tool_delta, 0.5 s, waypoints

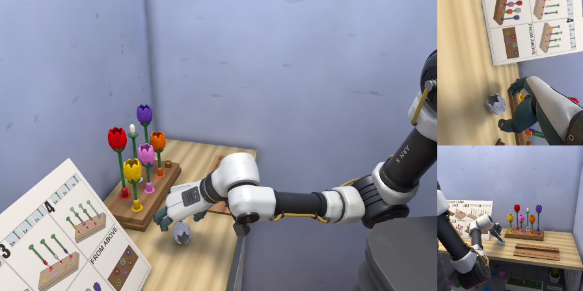R -76 539 608, -17 85 50, -95 0 -31, 63, tips 15 8 124, 24 86 125, 6 86 126, -10 40 66, -22 39 60. Base. Camera 597, 1 48 88, 100 -3 0

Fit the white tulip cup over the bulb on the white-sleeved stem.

R517501526499500499501t500500500i500501500m500500500r500500500l500500500 B500500500
